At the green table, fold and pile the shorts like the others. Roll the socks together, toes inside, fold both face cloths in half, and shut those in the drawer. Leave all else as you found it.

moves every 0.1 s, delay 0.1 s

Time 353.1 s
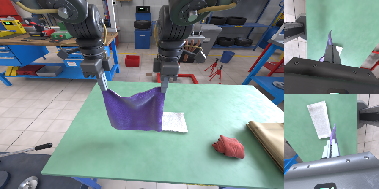C542 R521569332500600500494500400003e577489302 L464569335500600500505500600003e412490300 E500542

hold
hold
hold
hold
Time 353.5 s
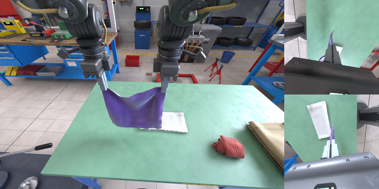C542 R521569332500600500494500400003e577489302 L464569335500600500505500600003e412490300 E500542

hold
hold
hold
hold
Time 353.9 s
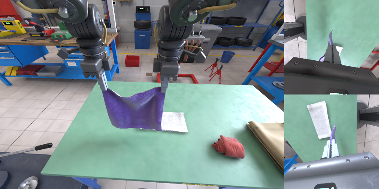C542 R521569332500600500494500400003e577489302 L464569335500600500505500600003e412490300 E500542

hold
hold
hold
hold
